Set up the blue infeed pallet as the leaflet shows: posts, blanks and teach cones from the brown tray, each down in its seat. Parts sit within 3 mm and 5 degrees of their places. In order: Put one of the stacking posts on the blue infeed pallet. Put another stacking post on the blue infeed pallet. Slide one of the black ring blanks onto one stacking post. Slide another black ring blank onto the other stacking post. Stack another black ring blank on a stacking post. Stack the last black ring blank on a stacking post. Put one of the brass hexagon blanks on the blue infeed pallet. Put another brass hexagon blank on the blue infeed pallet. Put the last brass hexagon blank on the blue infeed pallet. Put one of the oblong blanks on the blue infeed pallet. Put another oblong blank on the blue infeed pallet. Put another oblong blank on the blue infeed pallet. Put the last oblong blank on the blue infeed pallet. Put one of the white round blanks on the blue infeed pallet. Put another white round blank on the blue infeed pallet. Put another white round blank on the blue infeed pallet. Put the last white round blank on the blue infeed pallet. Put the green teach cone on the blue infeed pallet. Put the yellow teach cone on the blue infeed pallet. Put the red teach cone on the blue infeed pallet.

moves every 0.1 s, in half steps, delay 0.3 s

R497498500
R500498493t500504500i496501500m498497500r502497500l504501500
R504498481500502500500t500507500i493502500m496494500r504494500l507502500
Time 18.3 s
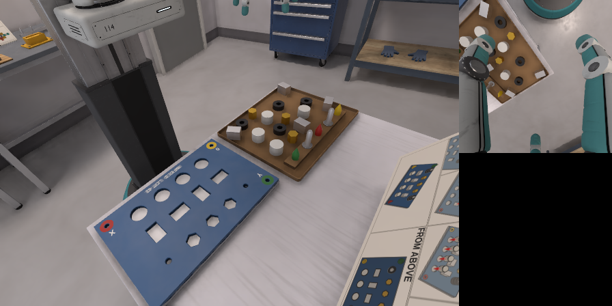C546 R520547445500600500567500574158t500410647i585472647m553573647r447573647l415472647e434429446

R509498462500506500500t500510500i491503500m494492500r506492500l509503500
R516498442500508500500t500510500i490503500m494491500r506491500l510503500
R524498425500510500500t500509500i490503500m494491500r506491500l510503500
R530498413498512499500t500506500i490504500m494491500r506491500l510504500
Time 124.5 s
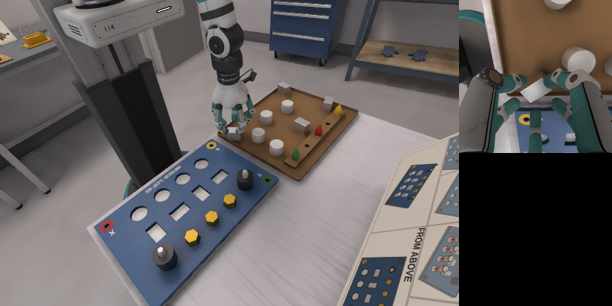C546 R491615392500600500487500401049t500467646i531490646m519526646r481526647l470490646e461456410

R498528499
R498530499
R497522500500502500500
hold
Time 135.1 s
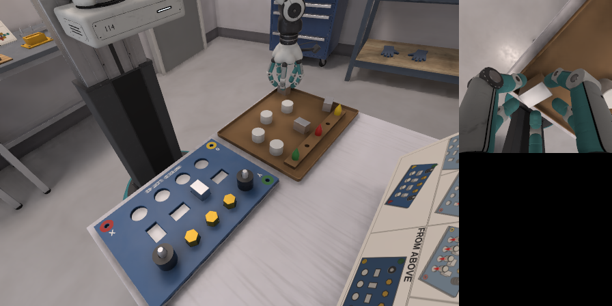C546 R541618455500600500419500442050t500467647i531490646m519527647r481527647l469490646e481472451

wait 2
Rt500502500i499500500m499498500r501498500l501500500
Rt500506500i496501500m497496500r503496500l504501500
Rm497496500r503496500
Rt500506500i496502500m497496500r503496500l504502500
Rt500506500i500501500m497496500r503496500l500501500
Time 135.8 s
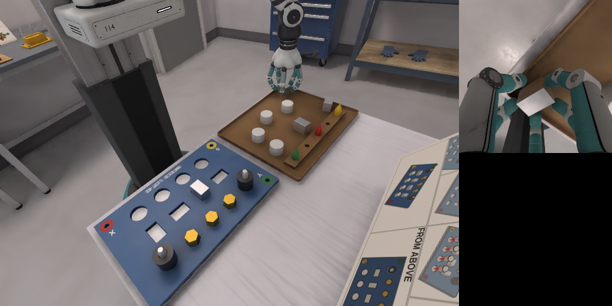C546 R541622455500600500419500442050t500467647i531490646m519527647r481527647l469490646e482475451

Rt500505500i500500499m497496500r503496500l499500500
Rt500506500i500499500m497496500r503496500
Rt500506500m500500499r500500499
Rt500506500m501501500l501500500
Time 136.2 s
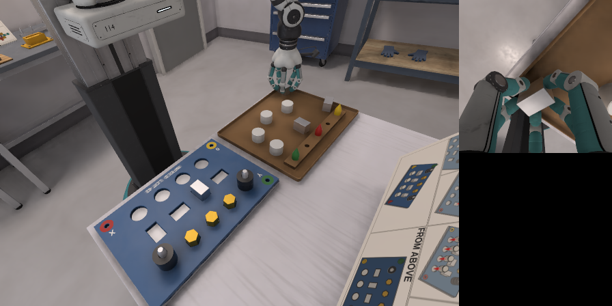C546 R541622455500600500419500442037t500474647i529491647m516522647r484522647l471491647e482475451

Rt500509495i487504495m492488494r508488494l514504495
Rt500516489i475508486m484476484r516476484l526508486
Rt500523483i467511478m478469475r522469475l534511478
R497494500i468511479m481472477r518472477
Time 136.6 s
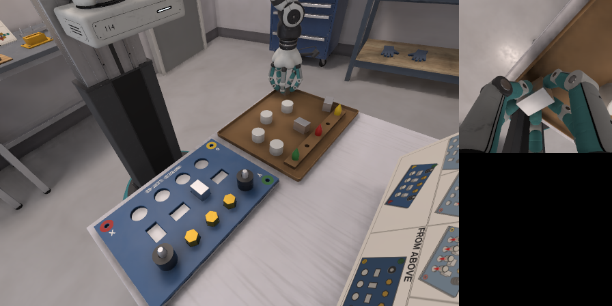C546 R541622455500600500419500442032t500480648i529490647m515521647r485521647l470491647e482475451

R497482500m485473480r514473481
R495468496m491473482r508473483
R482454477i469511480m492473482
R468446456m493472482r507472482
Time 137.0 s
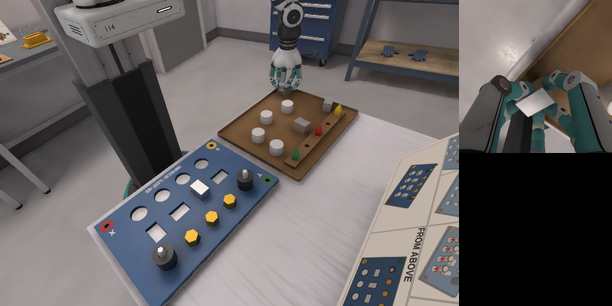C546 R541622455500600500419500442023t500480646i527491645m507518644r493518644l473491646e482475451

R454450435500498500500
R443464420499496502500m494472482r506471483
R440476413499496502500
R439482412500496500500i469512480m495471483r504471483l532512479
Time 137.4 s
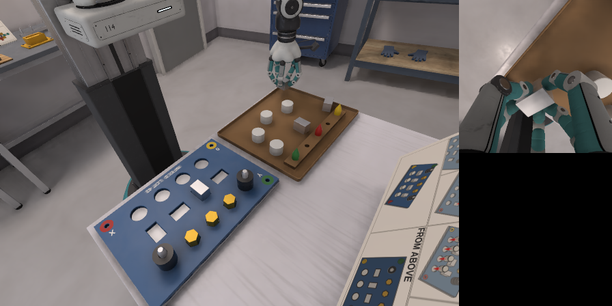C546 R538613450501600500419500442022t500480646i527491645m507518644r494518644l473491646e478466448

R436488412500496500500
R437492410m496471483r503470483
R437494410499496502500
R437494410t500524484i469513479m498470483r502470483l532513478
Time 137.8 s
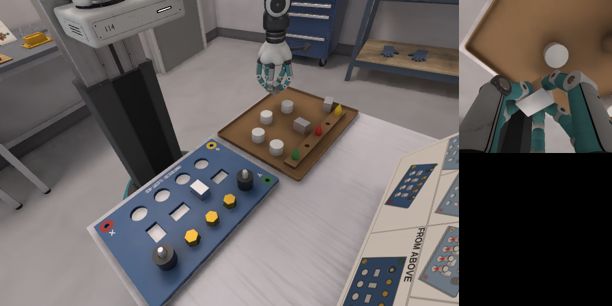C546 R527607433501600500420500439022t500480646i526490645m507518644r493518644l473491646e471457437

R437496410500496500500
R439498412500496500500m499470483r500469483
R436498412499496502500
R436498412499496502500i469514479m500469483r499469483
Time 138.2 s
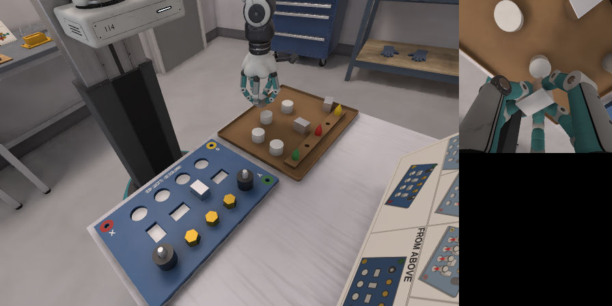C546 R511606411500600500422500437022t500480646i526490645m507517644r493517644l473491646e465453426

R437498410
R437498410497496500500m501469484r498469484l533514478
R437498410
R437496410500496500500m502469484r497468484
